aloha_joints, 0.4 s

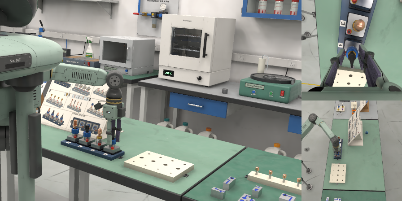R joints -40 112 89 107 69 85 -153, 680 -126 72, 0 0 -100, 100 -6 0, 38. Torso joints 606. Base. Camera -709 -738 584, 93 31 -22, 33 -94 7
[-0.706, 1.947, 1.550, 1.870, 1.205, 1.478, -2.666, 0.32, 0.606, 0.000, 0.000, 0.000]

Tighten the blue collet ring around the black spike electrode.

[-0.706, 1.948, 1.550, 1.870, 1.204, 1.478, -2.671, 0.18, 0.606, 0.000, 0.000, 0.000]
